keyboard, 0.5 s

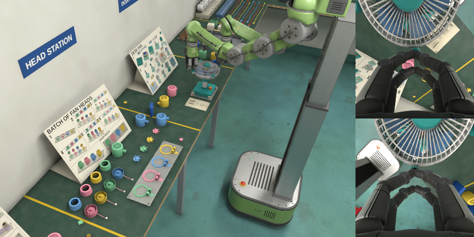R 302 999 1755, -2 100 0, -56 -1 83, 0, tips 19 -4 145, 18 5 146, -18 5 145, -18 -5 145. L 104 998 1674, -1 100 1, 24 1 -97, 0, tips 18 4 146, 18 -6 146, -18 -4 146, -18 6 146. Base. Camera 1197, 2 64 77, 100 -3 0

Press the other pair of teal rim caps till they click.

R> f1 thumb 0 1 0 L> f3
